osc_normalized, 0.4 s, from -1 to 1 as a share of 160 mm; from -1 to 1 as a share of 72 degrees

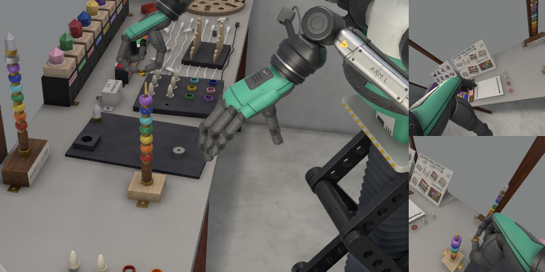R 526 -175 1081, 5 34 -94, 99 -13 1, 5, tips 17 32 107, 18 59 109, 7 44 67, -10 42 59, -21 41 53. L 432 250 1174, 0 0 -100, -100 0 0, 96, tips 15 12 123, 21 -106 124, 4 -106 125, -13 -107 122, -28 -104 102. Base. Camera 712 1075 1751, -21 -81 -55, -97 23 4

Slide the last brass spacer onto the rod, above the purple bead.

[-0.013, 0.184, 0.076, -0.006, -0.001, 0.039, 1.00, 0.000, 0.000, 0.000, 0.000, 0.000, 0.000, 0.000, 0.000, 0.000, 0.000, 0.000, 0.000, 0.000, 0.000, 0.000, 0.000, 0.000, 0.000, 0.000, 0.000, 0.000, -1.00, 0.000, 0.000, 0.000, 0.000, 0.000, 0.000, 0.000, 0.000, 0.000, 0.000, 0.000, 0.000, 0.000, 0.000, 0.000, 0.000, 0.000, 0.000]
